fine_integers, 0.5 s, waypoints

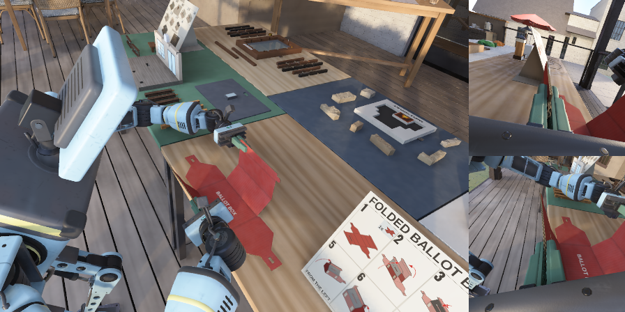R 468 -34 957, -25 92 -31, 83 37 41, 3. L 650 197 954, 40 -91 8, -92 -40 2, 3. Base. Camera 439 -575 1587, 17 75 -64, 98 -16 8
46774,-3372,95675,-8610,-18883,-11500,263,64987,19710,95423,14442,-9238,15423,279,0,0,0

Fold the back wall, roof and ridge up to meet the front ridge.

49255,-2309,95243,-10787,-16920,-8064,11,64240,19278,94043,14279,-9282,15308,49,19,-25,-1
